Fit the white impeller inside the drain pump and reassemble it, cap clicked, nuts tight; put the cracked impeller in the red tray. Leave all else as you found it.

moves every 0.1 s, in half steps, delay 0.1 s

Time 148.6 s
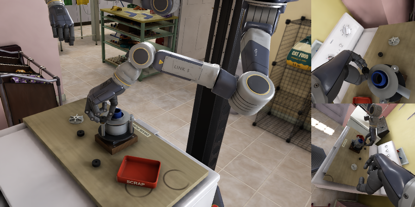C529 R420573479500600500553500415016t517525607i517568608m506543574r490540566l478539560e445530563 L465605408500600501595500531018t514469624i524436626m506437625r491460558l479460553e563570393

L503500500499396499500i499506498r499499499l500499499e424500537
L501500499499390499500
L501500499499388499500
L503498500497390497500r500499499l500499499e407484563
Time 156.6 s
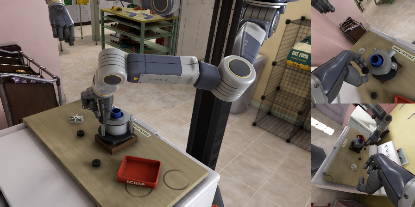C529 R420573479500600500553500415016t517525607i517568608m506543574r490540566l478539560e445530563 L465605407500600500539500408028t515475624i524432625m507432626r490460566l479460559e544556396

L504498501499548501500
L506498500500516500500
hold
hold
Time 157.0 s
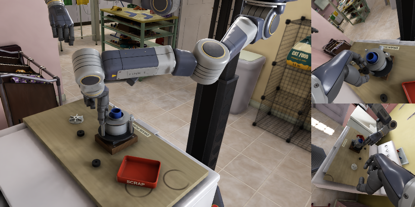C529 R420573479500600500553500415016t517525607i517568608m506543574r490540566l478539560e445530563 L464605408500600500510500400028t515475624i524432625m507432626r490460566l478461560e537552401

hold
hold
L503500503
hold
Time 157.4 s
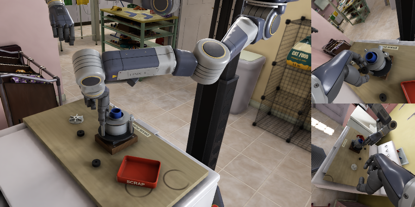C529 R420573479500600500553500415016t517525607i517568608m506543574r490540566l478539560e445530563 L465605407500600500510500401028t515475624i524432625m507432626r490460566l478461560e537552401

hold
hold
L504498501500498500500t500495500i500505500m500506500
L504500501500490500500
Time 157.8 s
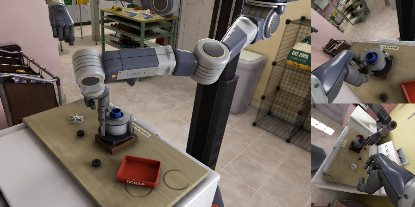C529 R420573479500600500553500415016t517525607i517568608m506543574r490540566l478539560e445530563 L465605407500600500510500401028t515474624i524432626m507432626r490460566l478461560e537552401

L503500500499460501500i500506500m500506499
L504500499499430501500t500499500i500501500m500502499e579536454
L507500499500414500500t501495498i499502499m500503498r500500499l500500499
L506498500501404501500t501490497i499504498m499505498r500500497l501500497
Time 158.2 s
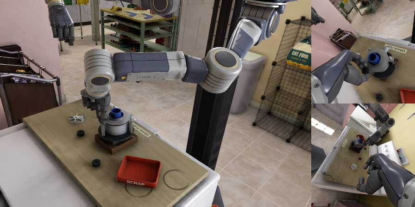C529 R420573479500600500553500415016t517525607i517568608m506543574r490540566l478539560e445530563 L465605408500600499546499411021t515471624i524436626m507436626r490460566l478461560e552559393

L503498500501404501500e579526474
L503498503501410501500i499505499m500506498r500500497l501499497
L503498503500414500500r500500497e537516494
L501498501500416500500r500500497l500500498
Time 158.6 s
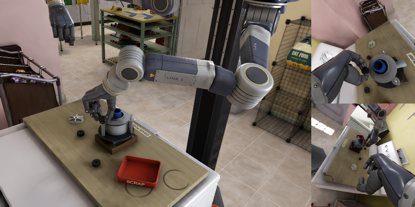C529 R420573479500600500553500415016t517525607i517568608m506543574r490540566l478539560e445530563 L465605408500600500592500462018t515470624i524436625m506437625r490460563l479460556e565564389

L501498501500416500500r500500497l500500498
L504498501500414500500
L501500501500408500500r500499497l500499498
L501500501500402500500e445506524
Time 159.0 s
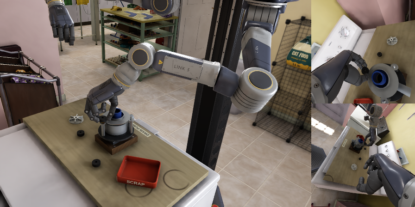C529 R420573479500600500553500415016t517525607i517568608m506543574r490540566l478539560e445530563 L465605408500600500597500526019t515470624i524437625m507437625r490460559l479460554e563567391

L503498500500396500500
L501498501499392499500r499499499l500499498e412498543
L501500501500390497500
L503498500500390497500
